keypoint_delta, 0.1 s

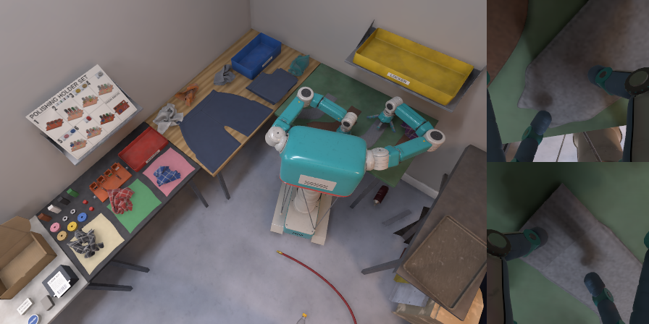R 779 1522 1007, 0 100 0, -65 0 -76, 49, tips 0 -32 123, 92 0 112, 0 31 123, -92 0 112. L 506 1523 912, 0 100 1, 99 0 -15, 49, tips 0 32 123, 93 0 111, 0 -31 123, -92 0 112. Base. Camera 2350, -7 89 45, 100 8 0

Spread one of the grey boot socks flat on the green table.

R503507503496501497502501503t500500500i504500496m500500500r496500496 L500507500504501499495501500t500501500i503500497m500500500r496500496 B500500500
